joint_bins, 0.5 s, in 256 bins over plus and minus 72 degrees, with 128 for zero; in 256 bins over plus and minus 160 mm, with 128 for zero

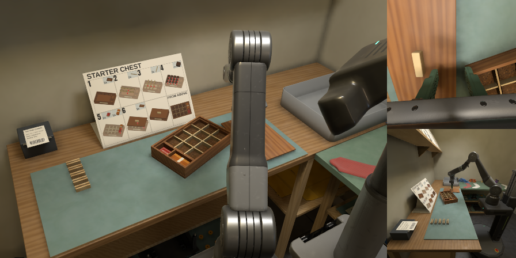R joints 30 50 69 0 62 -33, 538 -351 943, 0 0 -100, -6 100 0, 46. Torso joints 485. Base. Camera -312 363 1741, 69 -40 -60, -48 -88 2

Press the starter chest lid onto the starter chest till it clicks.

138 138 110 128 136 125 106 128 128 128 128
